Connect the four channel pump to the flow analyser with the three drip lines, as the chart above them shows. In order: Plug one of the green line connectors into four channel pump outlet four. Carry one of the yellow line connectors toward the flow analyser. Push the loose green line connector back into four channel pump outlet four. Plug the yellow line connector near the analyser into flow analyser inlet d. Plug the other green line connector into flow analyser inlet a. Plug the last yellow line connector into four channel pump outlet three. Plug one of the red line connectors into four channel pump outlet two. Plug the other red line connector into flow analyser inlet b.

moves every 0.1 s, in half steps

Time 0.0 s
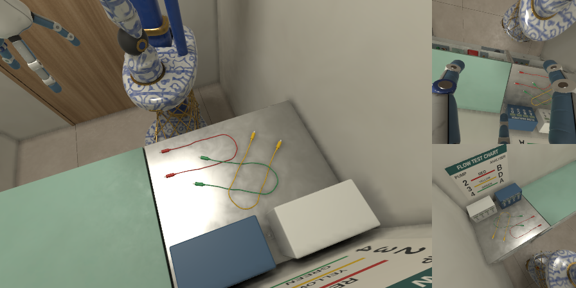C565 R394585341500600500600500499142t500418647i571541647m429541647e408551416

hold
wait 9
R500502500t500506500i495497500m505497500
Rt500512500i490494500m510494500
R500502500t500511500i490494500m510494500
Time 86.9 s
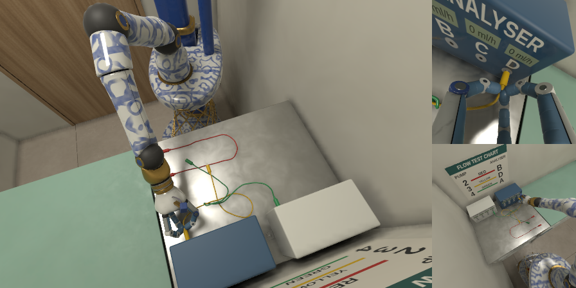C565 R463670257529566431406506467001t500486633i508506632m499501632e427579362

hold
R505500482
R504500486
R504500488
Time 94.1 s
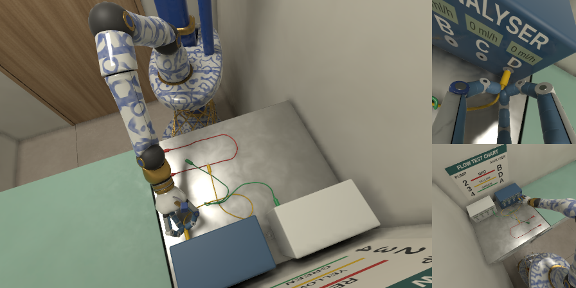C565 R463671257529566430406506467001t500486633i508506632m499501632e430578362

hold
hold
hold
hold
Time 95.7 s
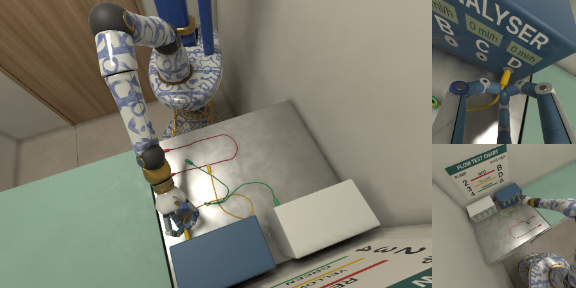C565 R463671257529566430406507467001t500486633i508506632m499501632e430578362

R500502498
R503502494
R503502492
R504502488
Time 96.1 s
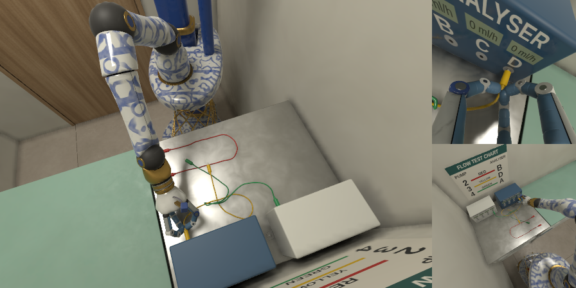C565 R463672257529566430406506467001t500486633i508506632m499501632e431578362

R506502485
R507500483
R504500488
hold
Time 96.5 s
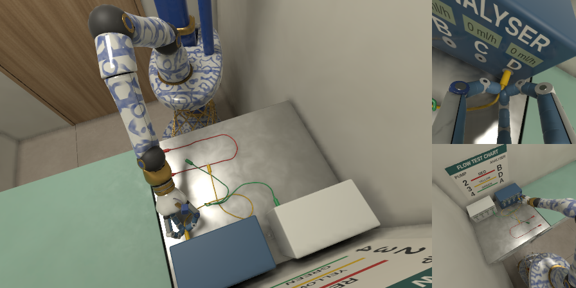C565 R463672256529566430406506467001t500486633i508506632m499501632e430579361

hold
hold
R501500494
R501500496
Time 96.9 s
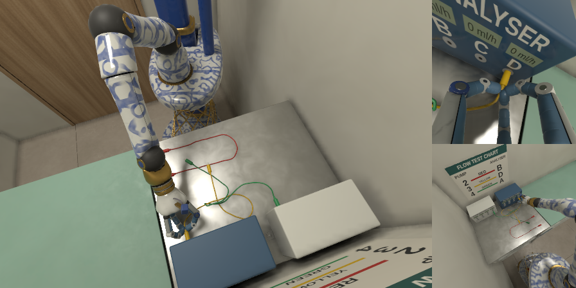C565 R463672256529566430406506467001t500486633i508506632m499501632e430579361

R500502498
hold
R500500498
hold
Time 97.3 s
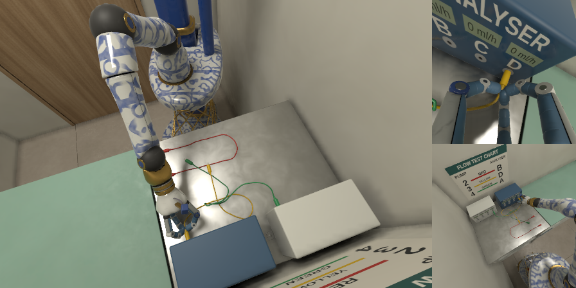C565 R463672256529565430406507467001t500486633i508506632m499501632e431579361

hold
hold
hold
hold
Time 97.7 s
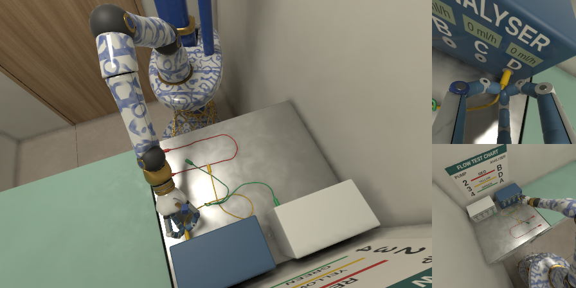C565 R463672256529566430406507467001t500486633i508506632m499501632e431579361

hold
hold
hold
hold
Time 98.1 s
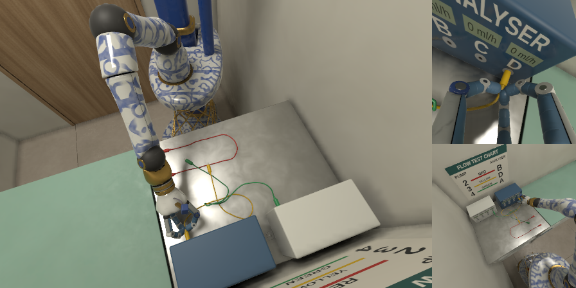C565 R463672256529566430406507467001t500486633i508506632m499501632e431579361

hold
hold
hold
hold
